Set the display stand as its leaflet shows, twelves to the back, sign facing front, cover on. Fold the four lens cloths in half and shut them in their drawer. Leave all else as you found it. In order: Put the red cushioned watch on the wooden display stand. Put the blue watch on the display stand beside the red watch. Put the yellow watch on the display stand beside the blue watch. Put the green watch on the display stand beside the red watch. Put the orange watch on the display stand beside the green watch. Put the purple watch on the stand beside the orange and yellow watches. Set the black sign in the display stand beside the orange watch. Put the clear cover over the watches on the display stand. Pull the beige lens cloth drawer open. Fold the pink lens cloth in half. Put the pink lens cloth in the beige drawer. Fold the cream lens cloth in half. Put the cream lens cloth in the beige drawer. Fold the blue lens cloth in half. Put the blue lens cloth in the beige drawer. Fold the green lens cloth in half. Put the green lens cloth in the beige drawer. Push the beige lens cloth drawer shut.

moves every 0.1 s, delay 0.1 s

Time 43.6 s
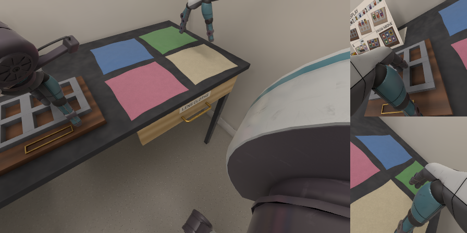C553 R524569415501600500419501558119t521487652i530630654m506630655e591442328 L422579315500600499582500443119t521514652i530370654m506370654e383572215 E447553

hold
E508495
E529482
E559462
E593441
E622423
E644409
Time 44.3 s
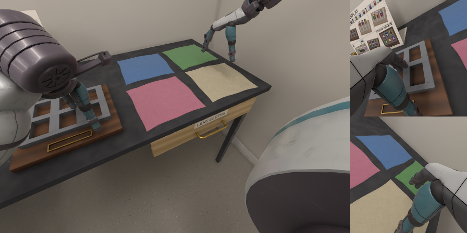C546 R558571407501600499431501572119t521487652i530630654m506630655e607444310 L439581328500600499570500429119t521514652i530370654m506370654e382574237 E458546

E655402
E656401
E646408
E625421
E596439
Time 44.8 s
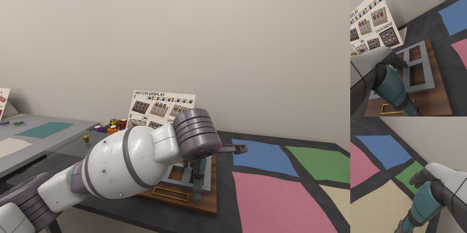C517 R665581318500600499501501600119t521487652i530630654m506630655e632453215 L525591346499600500500500400119t521514652i530370654m506370654e421584320 E502518

E561461
hold
hold
hold
hold
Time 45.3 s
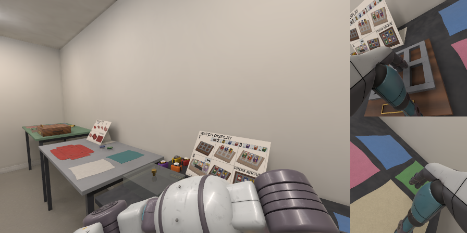C505 R686585260500600499535501594119t521487652i530630654m506630655e620458173 L563595333499600500466500406119t521514652i530370654m506370654e457588344 E522505

hold
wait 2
R500498500 L500498500
R500493500e498492502 L500493500e499492500
R500487500e498486503 L500487500e499486498
R500481500e498480503 L500481500e499482497
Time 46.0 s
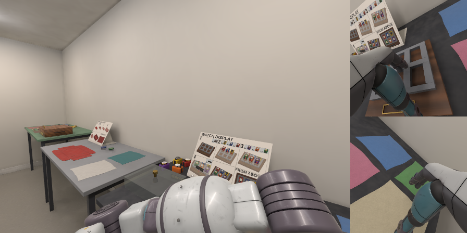C505 R686585259500600499535501594119t521487652i530630654m506630655e619458173 L564595333499600500466500406119t521514652i530370654m506370654e457589345 E522505

R499478499e497478504 L500478499e500482496
R500474500e495475504 L500473500e501480496
R500473500501500500500e495475503 L500473500501500500500e501479496
R500475500e497477501 L500474501e500479496
R500477500e499479499 L500477500e500480497
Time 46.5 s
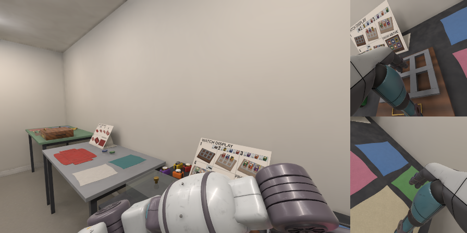C505 R687583262500600500535500594119t521487652i530630654m506630655e618457178 L565593336499600501466501406119t521514652i530370654m506370654e459590346 E522505

R500478500e499480498 L500478500e499481497
R500480500e500480498 L500480500e499481497
R500479500e500480499 L500479500e499481497
R500479500e500480499 L500479500e499481497
R500477500e499479499 L500477500e500481496
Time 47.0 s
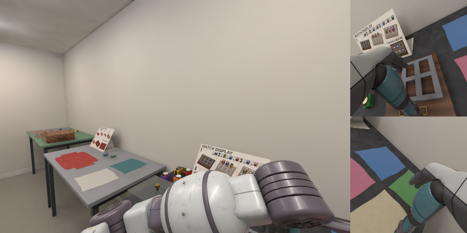C505 R688583264500600500535500594119t521487652i530630654m506630655e618458179 L566593338499600501466501406119t521514652i530370654m506370654e460591346 E522505

R500477500e499478499 L500477500e500481496
R500476500e499478499 L500476500e500480496
R500478500e500479499 L500478500e499481496
R500478500e500479499 L500479500e499482495
R500478500e499478500 L500477500e500482494
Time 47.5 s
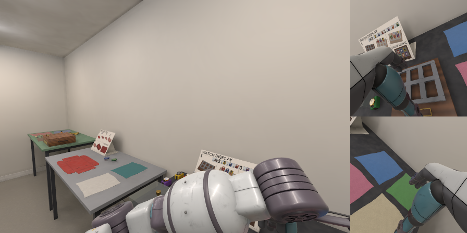C505 R689583267500600500535500594119t521487652i530630654m506630655e619459182 L567593341499600501466501406119t521514652i530370654m506370654e461592347 E522505

R500478500e499477500 L500477500e500482494
R500479500e500477501 L500478500e500483493
R500479500e500477501 L500479500e500485491
R500478500e500476501 L500479500e500486490
R500480500e501477502 L500481500e499487489
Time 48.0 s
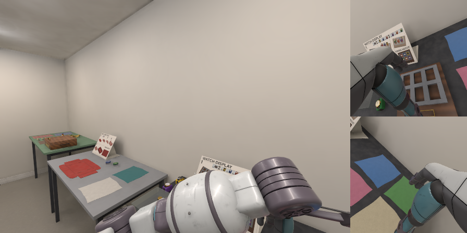C505 R691585272500600500535500594119t521487652i530630654m506630655e621460186 L568594345499600501466500406119t521514652i530370654m506370654e463596348 E522505

R500484500e503479502 L500485500e498488488
R500490501e505484502 L500491500e496491488
R500496501499500500500e504491503 Le497497491
R500502500e502497503 L501502500499500500500
R500502500
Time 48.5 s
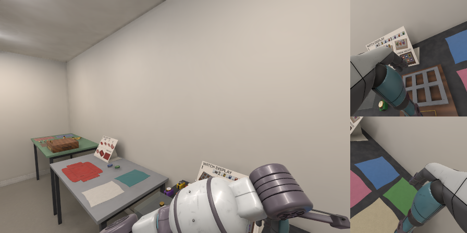C505 R692590277500600499535501594119t521487652i530630654m506630655e624462193 L570601351499600500466500406119t521514652i530370654m506370654e464602348 E522505

hold
hold
L499498499
E497507
E488530
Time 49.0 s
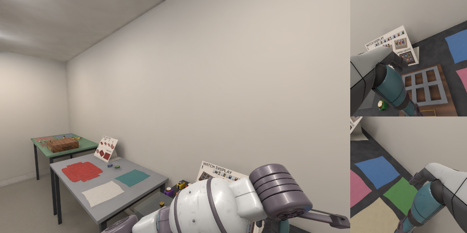C505 R692590277500600499535501594119t521487652i530630654m506630655e624462193 L570600350499600500466500406119t521514652i530370654m506370654e464603347 E522505

E475562
E464590
E459602
E463591
E475562
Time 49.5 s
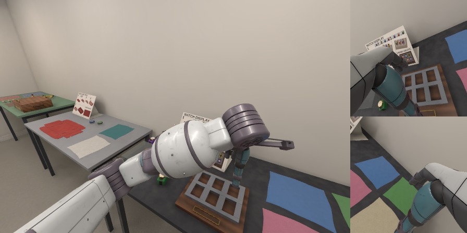C526 R684583303500600499521501598119t521487652i530630654m506630655e629455210 L552593358499600500480500402119t521514652i530370654m506370654e447595339 E514526

hold
hold
L500500500
hold
hold
hold
